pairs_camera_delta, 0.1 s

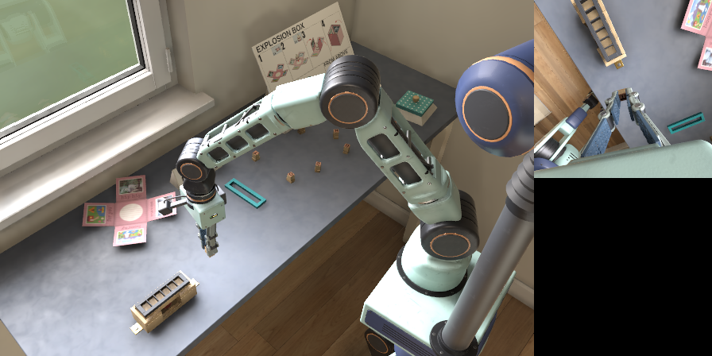R -139 159 1224, 1 70 72, -57 -59 58, 15. Base. Camera 1108, 0 -70 -71

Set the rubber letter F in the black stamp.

position x=-44 y=+25 z=-22 rotation rx=+0.0 ry=-4.9 rz=-4.3 grip=-14 | base forward=+0 left=+0 turn_left=+0.0
